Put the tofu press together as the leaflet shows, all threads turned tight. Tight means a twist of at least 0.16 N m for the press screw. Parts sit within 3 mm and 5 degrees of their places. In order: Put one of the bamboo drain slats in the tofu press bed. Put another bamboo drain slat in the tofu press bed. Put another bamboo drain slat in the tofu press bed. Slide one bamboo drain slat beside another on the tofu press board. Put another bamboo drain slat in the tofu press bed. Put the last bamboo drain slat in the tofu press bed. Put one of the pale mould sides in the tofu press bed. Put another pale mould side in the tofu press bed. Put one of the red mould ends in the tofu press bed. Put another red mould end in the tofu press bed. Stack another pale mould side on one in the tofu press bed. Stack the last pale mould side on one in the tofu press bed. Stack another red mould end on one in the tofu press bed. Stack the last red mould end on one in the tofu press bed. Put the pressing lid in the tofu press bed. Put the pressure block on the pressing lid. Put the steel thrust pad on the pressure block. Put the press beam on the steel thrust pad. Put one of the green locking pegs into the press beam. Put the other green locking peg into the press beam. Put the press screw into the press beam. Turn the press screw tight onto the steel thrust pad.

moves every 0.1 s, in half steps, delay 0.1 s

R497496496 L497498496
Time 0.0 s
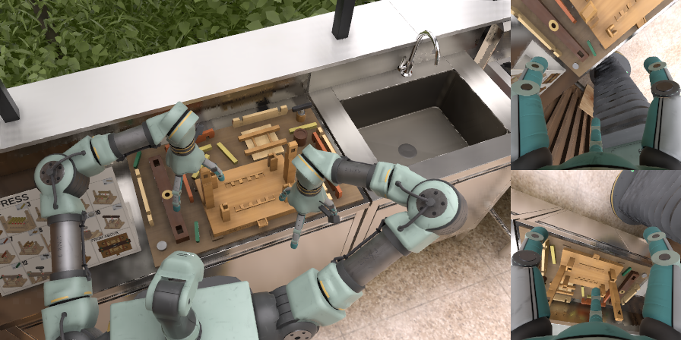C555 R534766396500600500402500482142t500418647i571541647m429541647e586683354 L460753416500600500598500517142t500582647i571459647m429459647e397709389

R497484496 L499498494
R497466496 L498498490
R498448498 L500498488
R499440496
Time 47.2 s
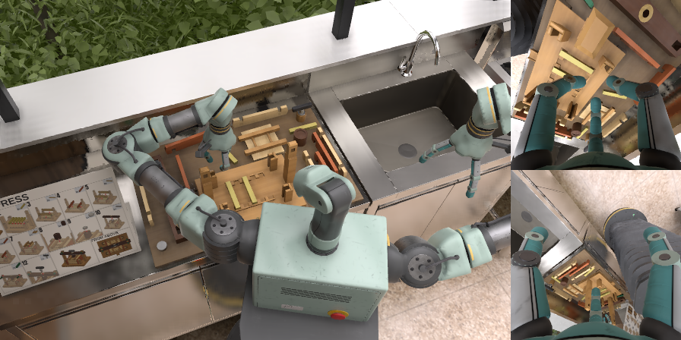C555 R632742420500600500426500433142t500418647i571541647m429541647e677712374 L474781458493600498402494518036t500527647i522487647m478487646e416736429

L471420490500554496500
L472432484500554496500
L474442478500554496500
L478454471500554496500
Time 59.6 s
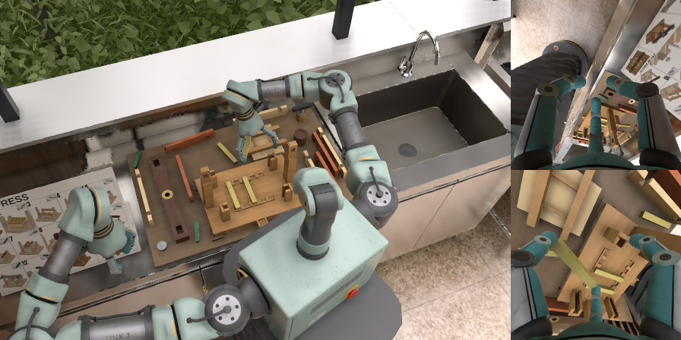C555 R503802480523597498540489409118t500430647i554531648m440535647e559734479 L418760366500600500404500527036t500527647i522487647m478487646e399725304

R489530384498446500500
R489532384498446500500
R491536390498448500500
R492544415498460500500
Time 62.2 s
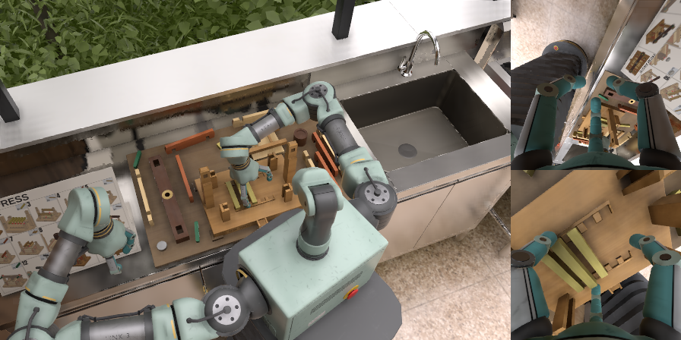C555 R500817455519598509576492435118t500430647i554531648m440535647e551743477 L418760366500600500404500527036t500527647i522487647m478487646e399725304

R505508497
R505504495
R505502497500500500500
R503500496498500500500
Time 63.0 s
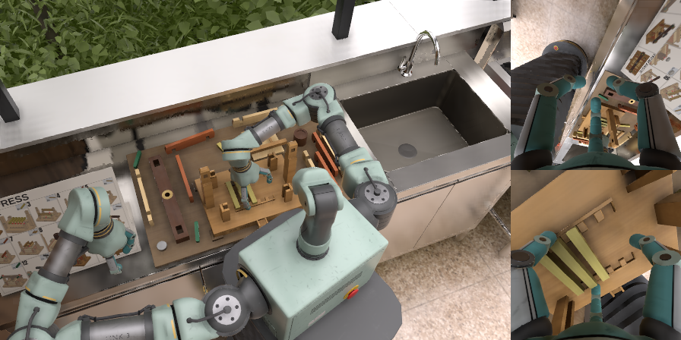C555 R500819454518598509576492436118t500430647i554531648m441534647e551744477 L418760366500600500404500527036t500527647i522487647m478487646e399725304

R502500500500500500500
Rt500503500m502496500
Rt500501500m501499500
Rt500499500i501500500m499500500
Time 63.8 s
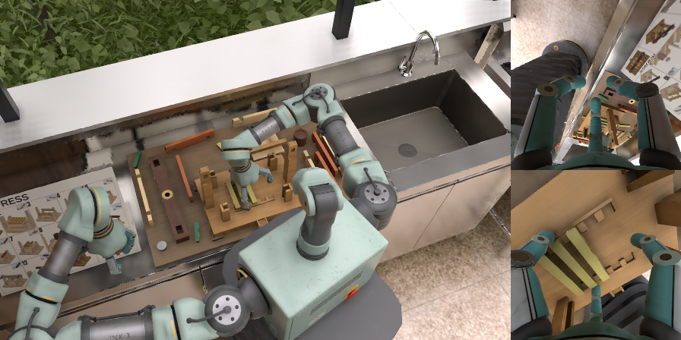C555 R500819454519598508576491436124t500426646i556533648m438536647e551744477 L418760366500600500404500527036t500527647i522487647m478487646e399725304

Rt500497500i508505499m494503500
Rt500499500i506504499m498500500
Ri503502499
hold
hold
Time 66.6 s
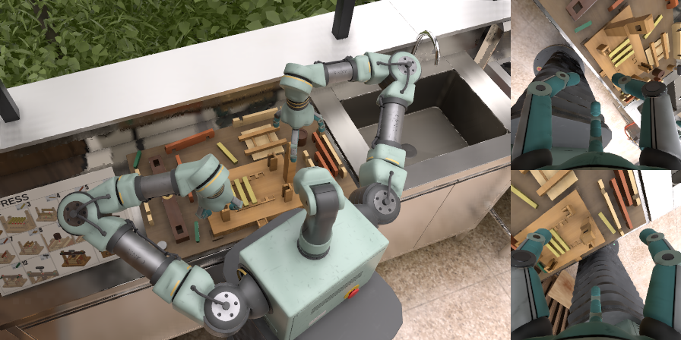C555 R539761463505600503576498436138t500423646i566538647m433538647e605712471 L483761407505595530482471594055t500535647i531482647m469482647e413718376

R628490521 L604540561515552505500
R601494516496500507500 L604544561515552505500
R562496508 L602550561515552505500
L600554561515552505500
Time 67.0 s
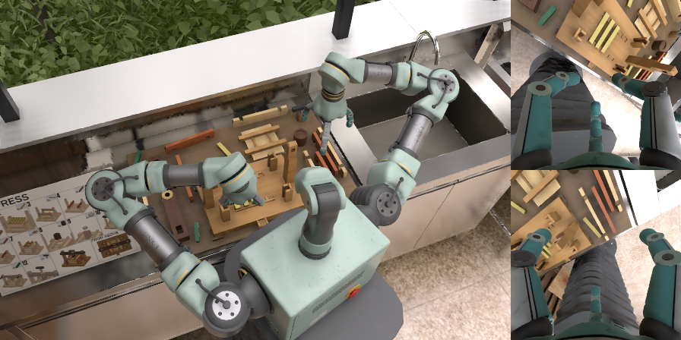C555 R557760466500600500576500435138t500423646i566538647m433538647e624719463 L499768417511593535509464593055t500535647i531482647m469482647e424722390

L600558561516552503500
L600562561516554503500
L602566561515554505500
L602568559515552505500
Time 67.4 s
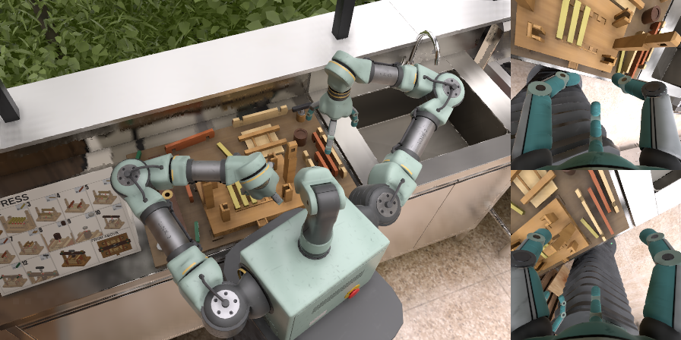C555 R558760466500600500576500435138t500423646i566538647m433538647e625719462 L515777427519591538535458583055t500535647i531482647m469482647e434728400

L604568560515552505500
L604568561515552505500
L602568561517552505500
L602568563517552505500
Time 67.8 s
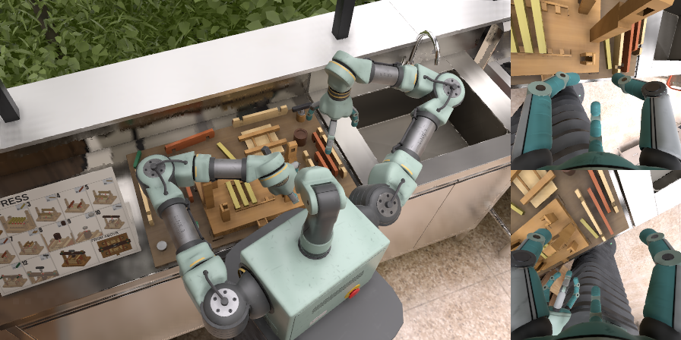C555 R558760466500600500576500435138t500423646i566538647m433538647e626719462 L529787436526589538555454570055t500535647i531482647m469482647e443734406

L600568561515552505500
L602568563515552505500
L600570561515552505500
L597572558516550503500
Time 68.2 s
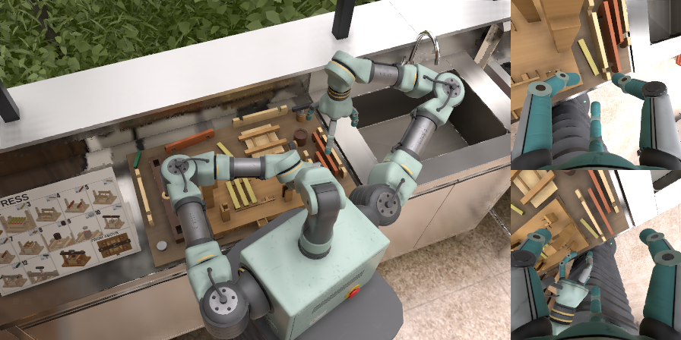C555 R558760466500600500576500435138t500423646i566538647m433538647e625719462 L547799447534587536575451545055t500535647i531482647m469482647e458744412

L578576548512540502500
L558578536510530502500
L533574519506518501500
L517564507
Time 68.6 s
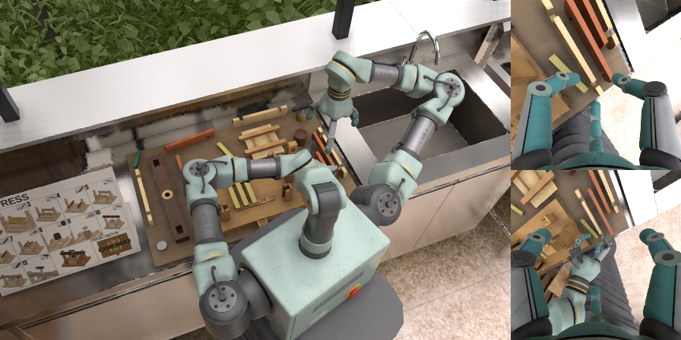C555 R558760466500600500576500435138t500423646i566538647m433538647e625719462 L558811454540585534583451527055t500535647i531482647m469482647e468752414

L504542501
L502522498
hold
L501500496
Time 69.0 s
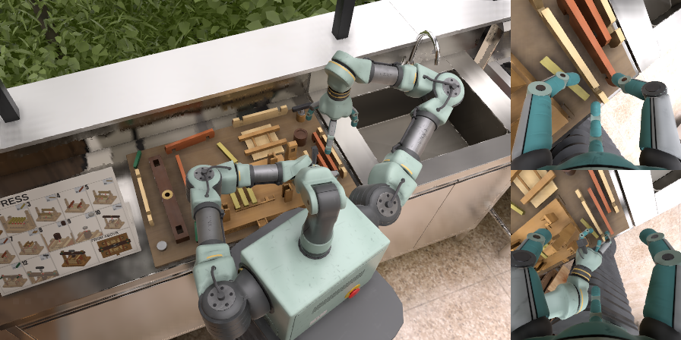C555 R558760466500600500576500435138t500423646i566538647m433538647e625719462 L559817454540585534583451525055t500535647i531482647m469482647e469756414

hold
hold
hold
hold
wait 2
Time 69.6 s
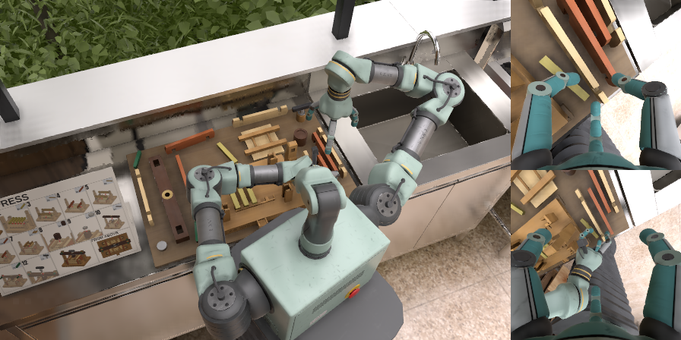C555 R558760466500600500576500435138t500423646i566538647m433538647e625719462 L559817454540585534583451525055t500535647i531482647m469482647e469756414

R497496495 L498496498
L496496497
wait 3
L499514496
L499532496
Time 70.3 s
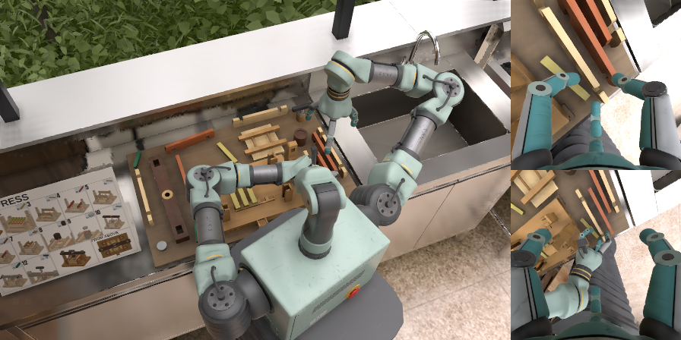C555 R558760466500600500576500435138t500423646i566538647m433538647e625719463 L559817454540585534583451525055t500535647i531482647m469482647e468756413

L497548495500502498500
L496548497
L493536505
L489518514
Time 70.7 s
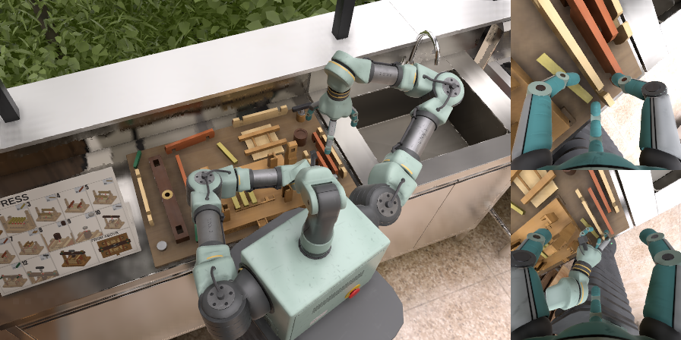C555 R558760466500600500576500435138t500423646i566538647m433538647e625719463 L558824454541585534583450524055t500535647i531482647m469482647e468762412

L486506520
L483500523
L483498523
L483496523
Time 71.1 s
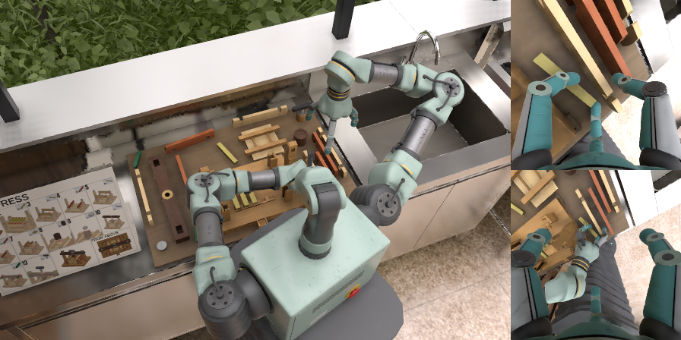C555 R558760466500600500576500435138t500423646i566538647m433538647e625719463 L556825457541585534583450524056t500535647i531483647m469482647e468762412

L489496516i500499500
hold
L500492498
L504484493m501500499
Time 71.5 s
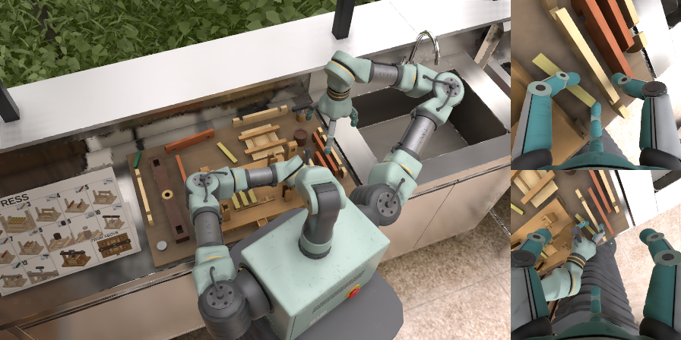C555 R558760466500600500576500435138t500423646i566538647m433538647e625719463 L555825460541585534583450524056t500535647i531482647m469482647e467762412

L504470493
L501458494
L498452498
L496454499m499500501
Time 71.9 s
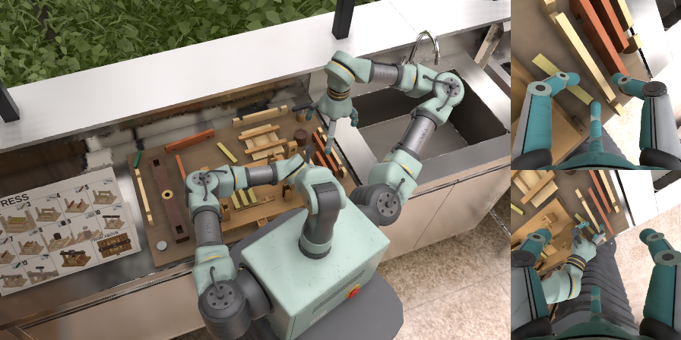C555 R558760466500600500576500435138t500423646i566538647m433538647e625719463 L555821460541585534583450524055t500535647i531482647m470482646e467759413

L498466502
hold
hold
hold
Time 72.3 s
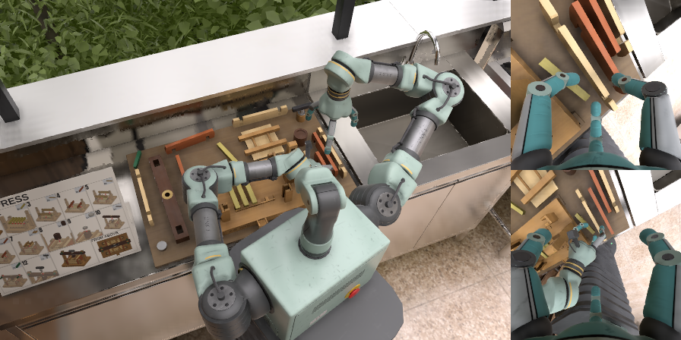C555 R558760466500600500576500435138t500423646i566538647m433538647e625719463 L555817460541585534583450524056t500535647i531482647m469482647e466756413

hold
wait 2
Rt500499500i502501500m498501500 L499476496
L499452496
Rt500499500m499501500 L499426496
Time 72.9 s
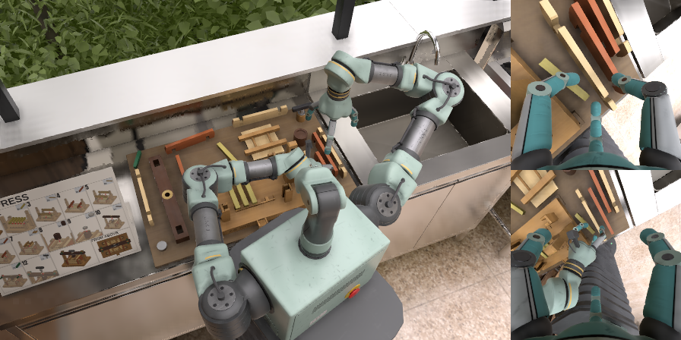C555 R558760466500600500576500435140t500422646i567539647m432539647e625719463 L555815460541585534583450524056t500535647i531482647m469482647e466756413

L501412496
L501406496
L501404496
L501404496
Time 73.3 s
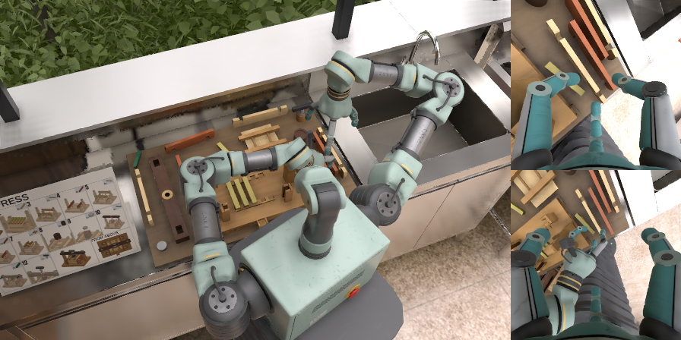C555 R558760466500600500576500435142t500422646i568539647m432539647e625719463 L555801460541585534583450524056t500535647i531482647m469482647e465745414

L500404498
L500402498
L499402496
L497402493500498500500
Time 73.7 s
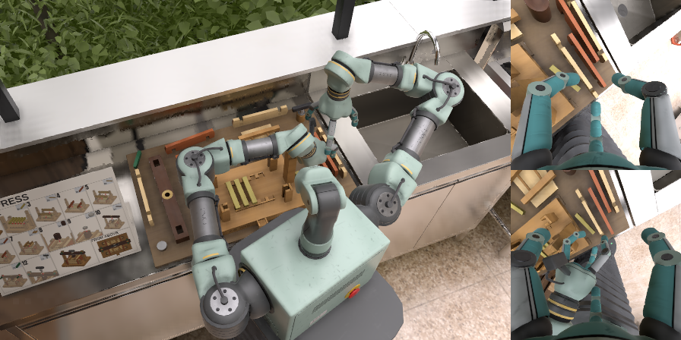C555 R558760466500600500576500435142t500422646i568539647m432541646e625719463 L555787460541585534583450524056t500535647i531482647m469482647e465735414

L492400490
L478398479498494502500e486436489
R499498496m499496501 L458406465493490503500e473440484
L431426448491484504500
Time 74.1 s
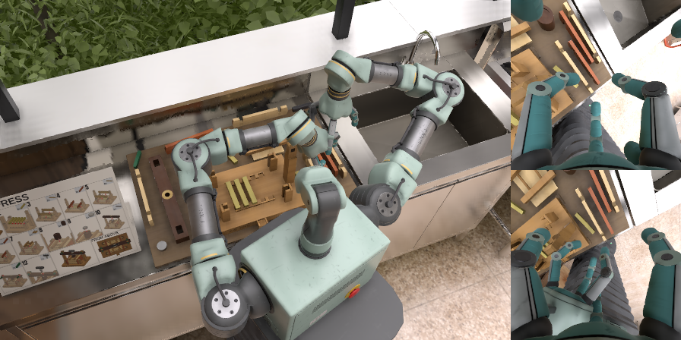C555 R558760466500600500576500436142t500422646i568539647m432540646e625719462 L553774459541585534583450526056t500535647i531482647m469482647e464728413

Rm500499500 L408448431489480506500
Rm501500500 L390468419487478506500
L381480411484476507500
Rm500501500 L378486408484474507500
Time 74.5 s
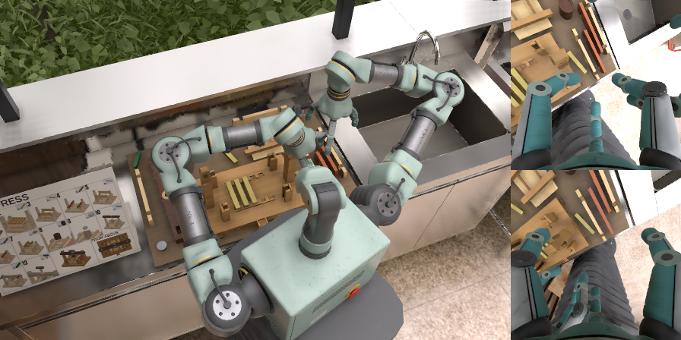C555 R558760466500600500576500435141t500422646i568539647m432539647e625719463 L537765448535588533580454538056t500535647i531482647m469482647e450719407

L376490408484474507500
L376490408484474507500
L376492408484474507500
L375490410484474507500
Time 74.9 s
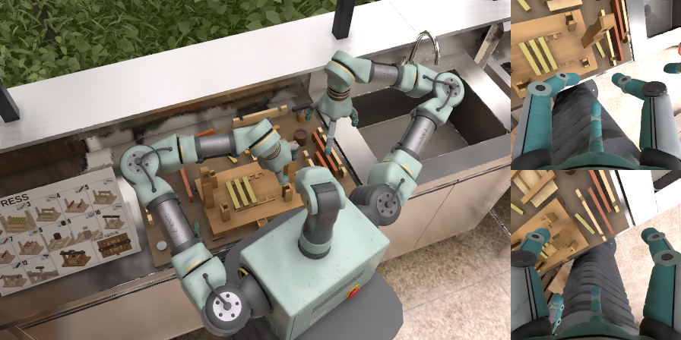C555 R558760466500600500576500435142t500422646i568539647m432539647e625719462 L518764434527591530575460553056t500535647i531482647m469482647e435715397

L377490410484474507500
L377490410485474505500
L378492408485474505500
L376492408484474507500
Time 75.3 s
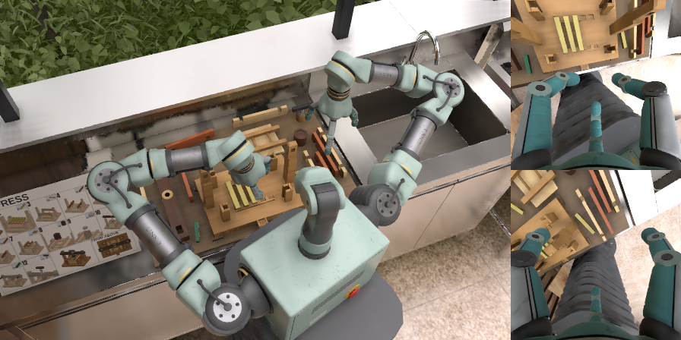C555 R558760466500600500576500435142t500422646i568539647m432539647e625719462 L499763421521594526568467566056t500535647i531482647m469482647e420713383

L378490408486476507500
L378490408484476507500
L378490408484474507500
L375492410484474507500
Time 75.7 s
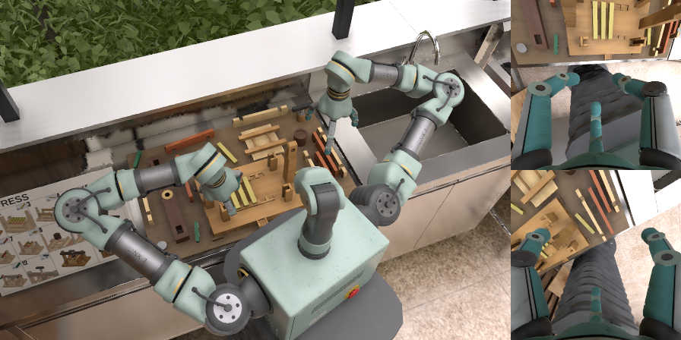C555 R558760466500600500576500435142t500422646i568539647m432539647e625719462 L479762407514597521559475576056t500535647i531482647m469482647e408712364

L375492410484474507500
L377492410485474505500
L378490408485474505500
L378490408484474507500
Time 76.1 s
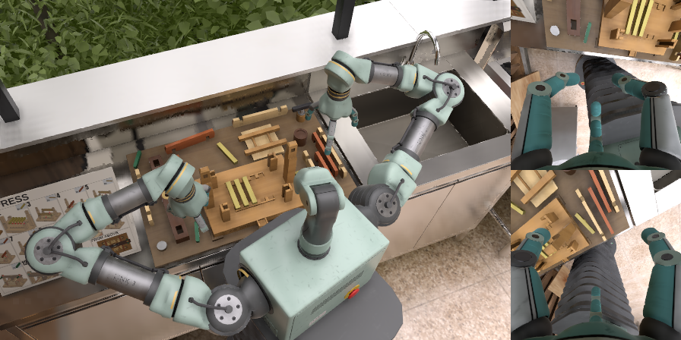C555 R558760466500600500576500435142t500422646i568539647m432539647e625719462 L462761395509598516550482585056t500535647i531482647m469482647e402713348

L378490408486474507500
L377490410486474507500
L377492410486474507500
L377492410484474507500
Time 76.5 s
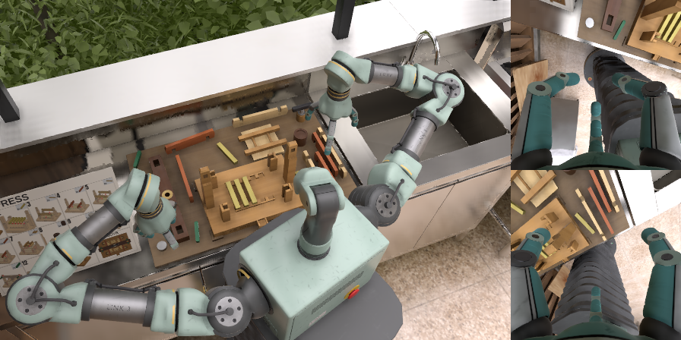C555 R558760466500600500576500435142t500422646i568539647m432539647e625719462 L441760380504600509537491593056t500535647i531482647m469482647e398716319

L381492413484476507500
R500498498 L398492427487478506500
L420494441489484504500
R496500497498506502500 L451496462493490503500
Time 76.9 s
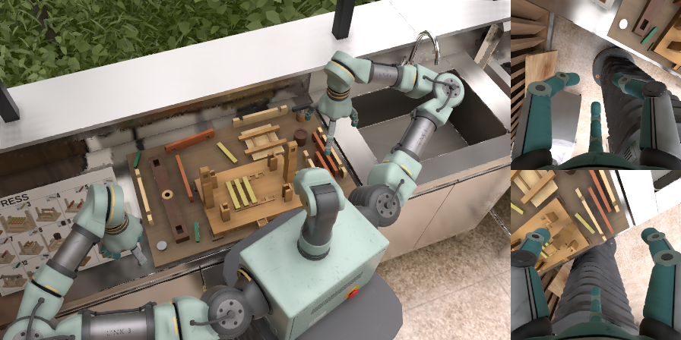C555 R558760466500600500576500435142t500422646i568539647m432539647e625719462 L424759368501600502525498597056t500535647i531482647m469482647e400719303

R493506496495512505500
R485530495490524508500 L491496492
R479560494485534511500
R473586493481540513500
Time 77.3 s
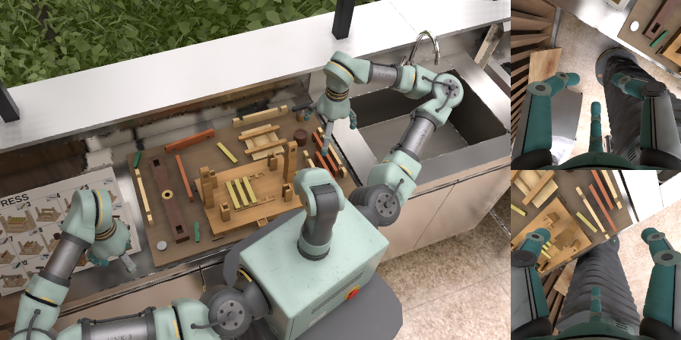C555 R555763465497600496570500428142t500422646i568539647m432539647e625722463 L420759365500600500523500597056t500535647i531482647m469482647e400720301

R471598492481544513500
R469602492481544513500
R469602492481544513500
R467600491481544515500
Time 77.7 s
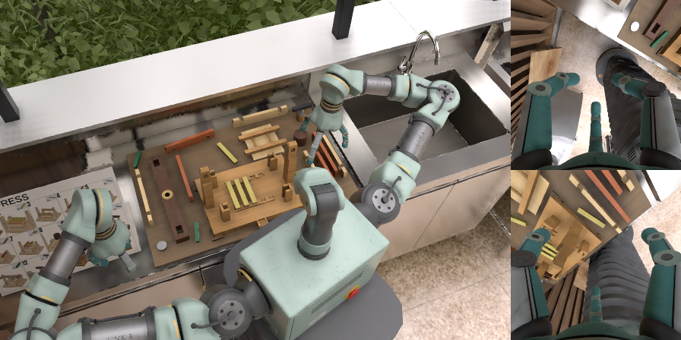C555 R551777464490599489554496416142t500422646i568539647m432539647e626728464 L420759365500600500523500597056t500535647i531482647m469482647e400720301

R469600492481546515500
R469602490481546515500
R469602490481546515500
R469602490481546515500
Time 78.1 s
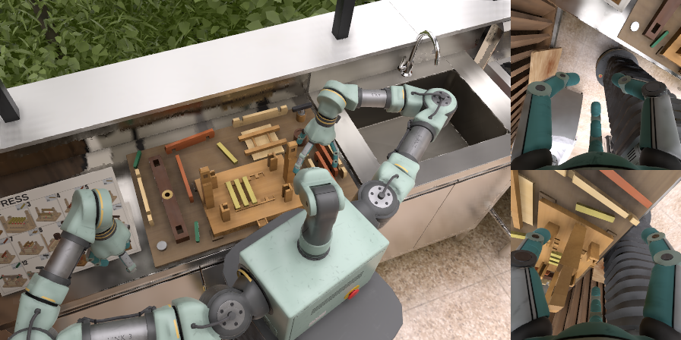C555 R546792463479596482533490406142t500422646i568539647m432539647e627735463 L420759365500600500523500597056t500535647i531482647m469482647e400720301

R469598492483544513500
R475584493485538511500
R481564494488528510500e498522502
R489540494493518507500e498510502
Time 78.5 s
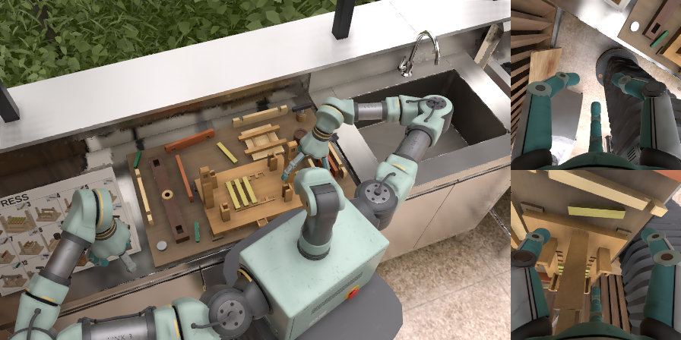C555 R540808462468592479511481402142t500422646i568539647m432539647e628742463 L421759365500600500524500597056t500535647i531482647m469482647e400720301

hold
hold
hold
hold
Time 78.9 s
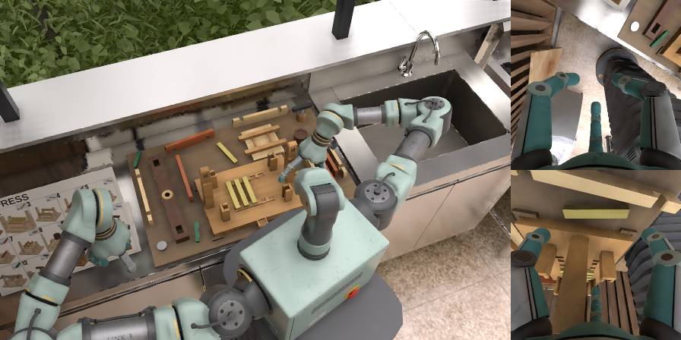C555 R539811461465591479507480402142t500422646i568539647m432539647e628743463 L421759365500600500524500597056t500535647i531482647m469482647e400720301

hold
hold
hold
hold
R502498500 L502500498
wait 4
R502516498
R502534500
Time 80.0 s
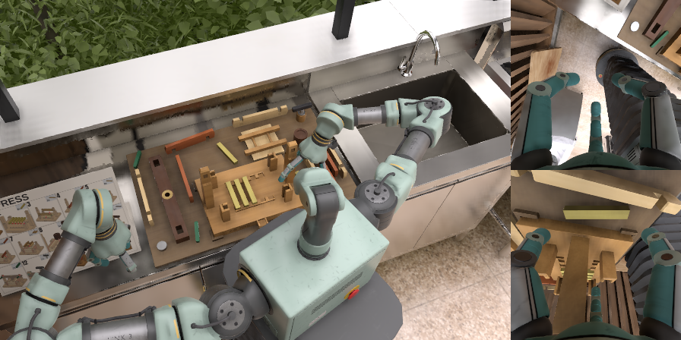C555 R539811462465591479507480402142t500422646i568539647m432539647e628743463 L421759365500600500523500597056t500535647i531482647m469482647e400720301

R502552498498500500500
R502558498t500505500i497498500m503498500
R502558498t500512500i490494500m510494500
R500554498t500512500i490494500
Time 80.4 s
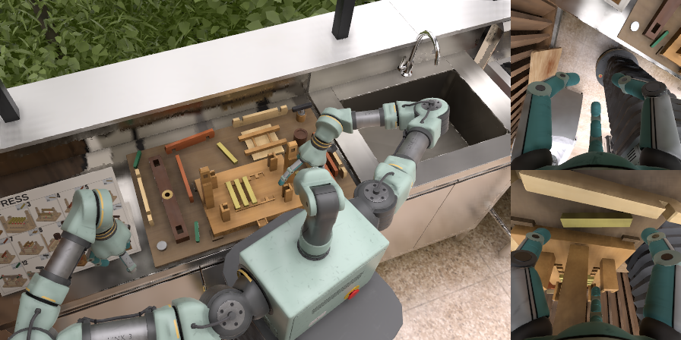C555 R540819462465591478507479402137t500424646i567538647m434538647e627746464 L421759365500600500524500597056t500535647i531482647m469482647e400720301

R500538498t500509500i491495499m509495499
Rt500498501i498499501m502499501
R502508498t500499501i498497501m502499501
hold
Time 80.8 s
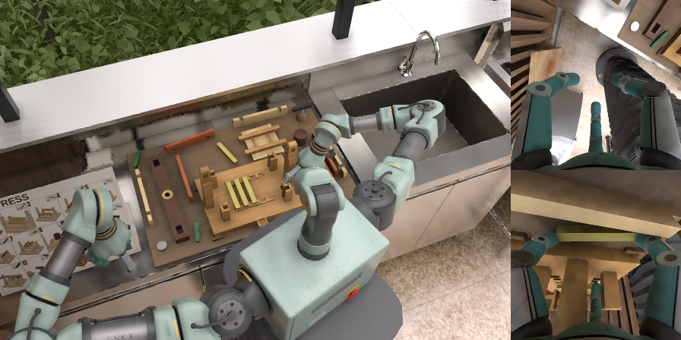C555 R540825462466591478507479402121t500431647i559537646m443533647e626747464 L421759365500600500524500597056t500535647i531482647m469482647e400720301

Rt500504500i496496501m503499500
Rt500505501i496496501m503499500
Ri496495501m502499500
hold
R500494498t500504500
R500480498
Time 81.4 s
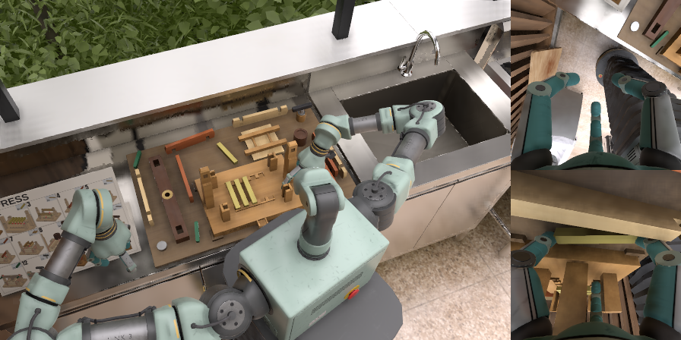C555 R540825462465591478507479402118t500431647i559536647m446532648e626747464 L421759365500600500523500597056t500535647i531482647m469482647e400720301

R500458498
R500426498
R500400498
R500382498
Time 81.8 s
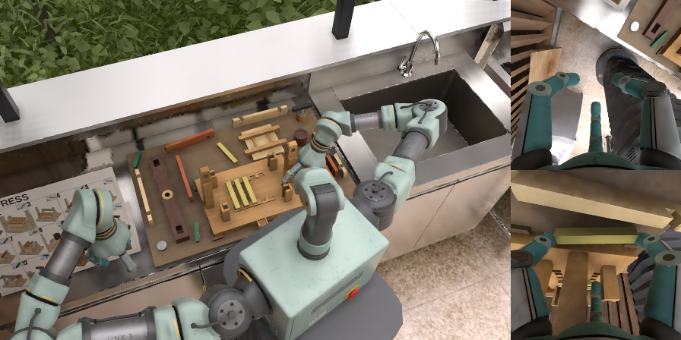C555 R540817462465591478507479402118t500431647i559536647m446532648e627745463 L421759365500600500524500597056t500535647i531482647m469482647e400720301

R501374496
R501372496
R501372496i497494501e502460498 Le499500504
R500372498
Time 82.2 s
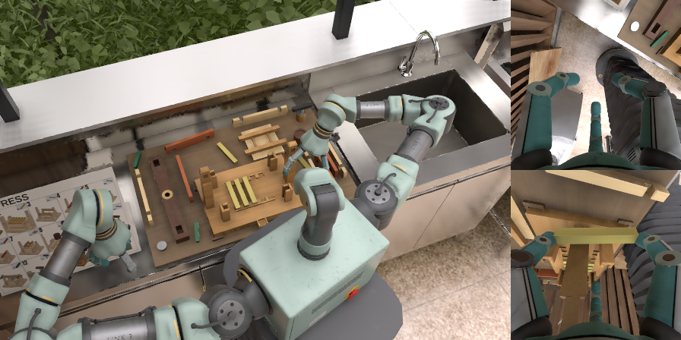C555 R540798462465591478507479402118t500431647i559536647m446532648e629740462 L421759365500600500523500597056t500535647i531482647m469482647e400720301

R501370496
R501370496
R499370496
R492372498
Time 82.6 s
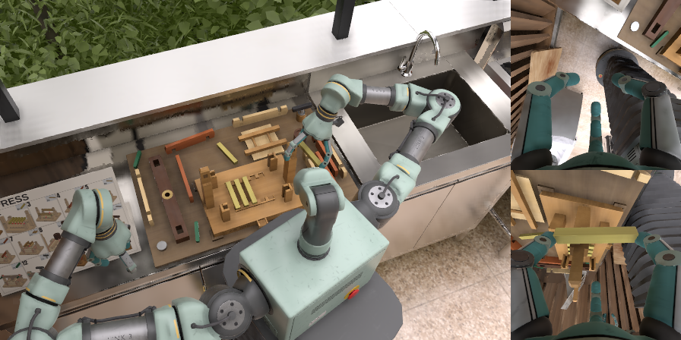C555 R540778462465591478507479402118t500431646i560535647m446532648e629734462 L421759365500600500523500597056t500535647i531482647m469482647e400720301

R478378498
R443402499
R408432502500500498500e400450551
R375472504
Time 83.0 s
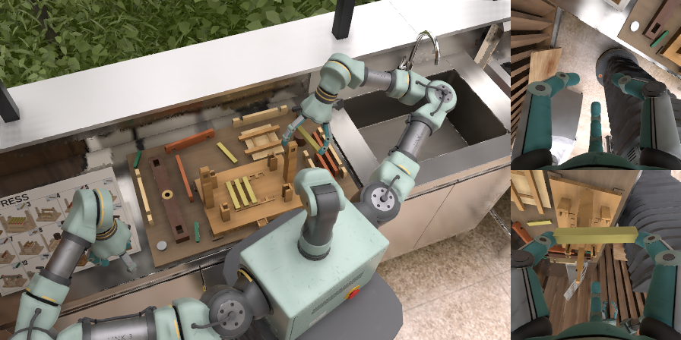C555 R533762462466591478507479402118t500431646i560535647m446532648e621727467 L421759365500600500523500597056t500535647i531482647m469482647e400720301

R358504506
R354528508502500498500 L500498498
R357544512
R364558520
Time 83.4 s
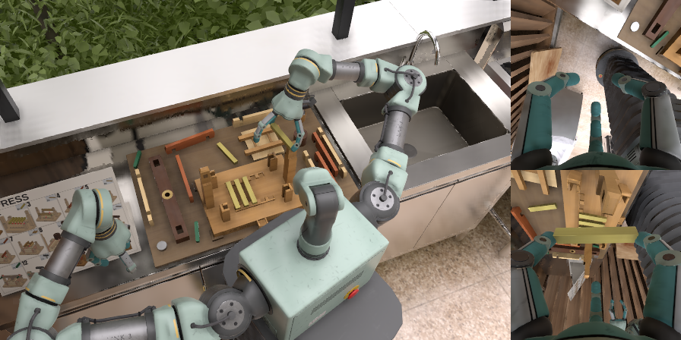C555 R511764464467592479507480402118t500431646i560535647m446532648e600724476 L420759365500600500524500597056t500535647i531482647m469482647e400720301

R370570527
R381584535
R391594544502500500500
R402604550
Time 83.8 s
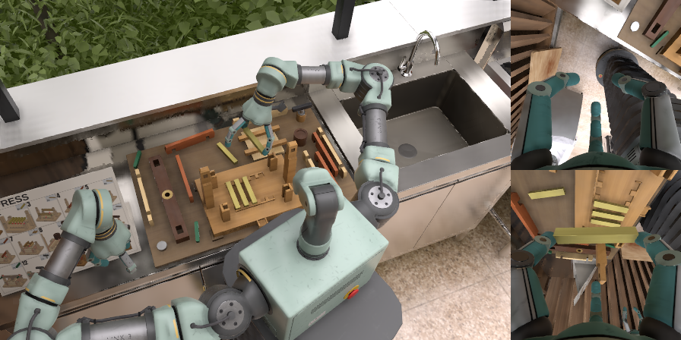C555 R492776468467592479507480402118t500431646i560535647m446532648e581729480 L420759365500600500524500597056t500535647i531482647m469482647e400720301

R411610556
R417612557
R421614560
R423616560
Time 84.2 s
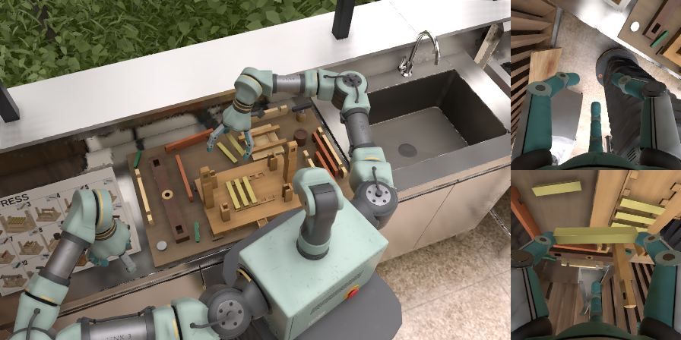C555 R479791476468592479507480402118t500431646i560535647m446532648e570735480 L420759365500600500523500597056t500535647i531482647m469482647e400720301

R423616560502502498500
R426614557
R433610552
R451598539
